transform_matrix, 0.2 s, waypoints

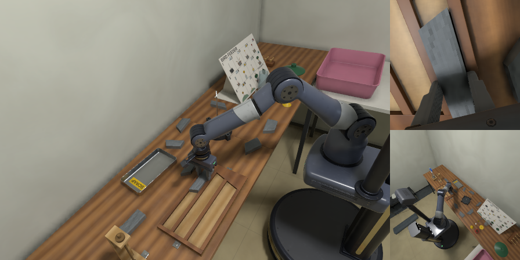R 512 387 35, -1 1 -100, 100 1 -1, 36. Base. Camera 97 928 866, 48 -60 -64, -82 -56 -10
matrix: -0.010 1.000 -0.008 0.512 1.000 0.010 0.006 0.387 0.006 -0.008 -1.000 0.035; gripper: 0.036
base: 0.000 0.000 0.000

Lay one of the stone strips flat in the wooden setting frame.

matrix: -0.010 1.000 -0.009 0.513 1.000 0.010 0.006 0.386 0.006 -0.009 -1.000 0.035; gripper: 0.051
